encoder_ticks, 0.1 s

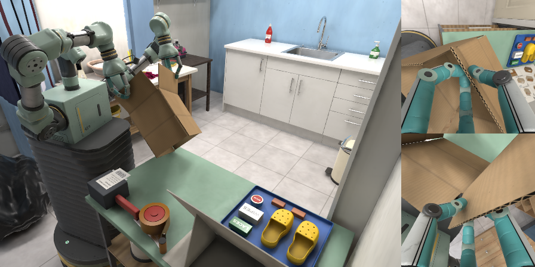R joints 152 19 -98 106 -76 101 -49, 326 -23 1147, 26 4 -96, 17 -98 1, 0, tips 0 -10 147, 6 5 146, -5 4 146. L joints 134 46 -84 100 -112 132 25, 426 228 1164, 31 -11 -94, 93 24 28, 3, tips 0 8 146, 11 -7 142, -1 -7 144. Torso joints 218. Base. Camera 956 -844 1544, -30 81 -50, 94 35 1
3783,2266,931,3260,1182,3201,1495,0,0,-10,147,6,5,146,-5,4,146,3576,2569,1088,3183,775,3550,2336,3,0,8,146,11,-7,142,-1,-7,144,218,0,0,2048

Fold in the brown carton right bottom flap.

3763,2263,904,3229,1155,3195,1472,1,0,4,139,-10,-5,135,10,-6,135,3547,2546,1066,3122,766,3524,2288,0,0,-5,139,4,-3,138,8,6,136,218,0,0,2048
